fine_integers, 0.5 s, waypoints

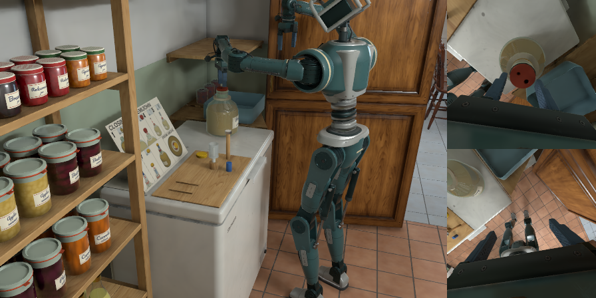R 399 -121 444, 0 0 -100, 0 -100 0, 110. L 583 172 273, -1 0 -100, 87 -49 -1, 58. Base. Camera -842 1729 817, 62 -68 -40, -74 -67 0
39886,-12061,44356,-31414,2,6,11000,58302,17214,27263,-27067,-15883,87,5835,0,0,0

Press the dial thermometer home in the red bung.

39875,-12043,44360,-31415,3,1,11000,51322,23869,28383,-27178,-15721,100,5364,-6,0,1
